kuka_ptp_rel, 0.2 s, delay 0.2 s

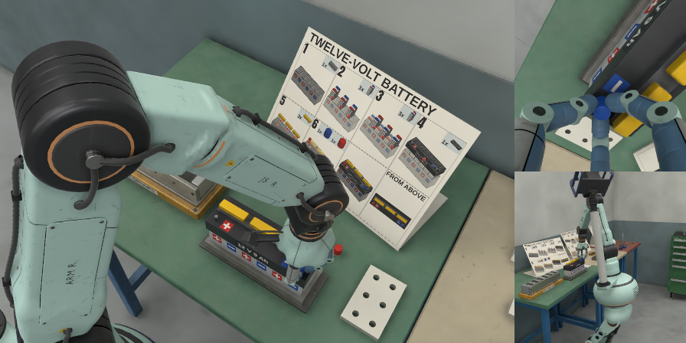R joints 31 7 126 7 40 -44, 304 -183 128, 1 1 -100, 99 13 1, 10, tips 0 -12 145, 12 7 145, -11 7 145. Torso joints 280. Base. Camera -59 -336 938, 49 34 -80, 57 -82 1

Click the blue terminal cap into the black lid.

PTP_REL {A1 -0.01, A2 0.05, A3 -0.01, A4 -0.01, A5 -0.02, A6 0.01}
GRIP(11.1)
SET_thumb({thumb_x -2.0, thumb_y -14.7, thumb_z 7.2})
SET_index({index_x 24.4, index_y 11.7, index_z 15.0})
SET_middle({middle_x -20.8, middle_y 8.6, middle_z 11.3})
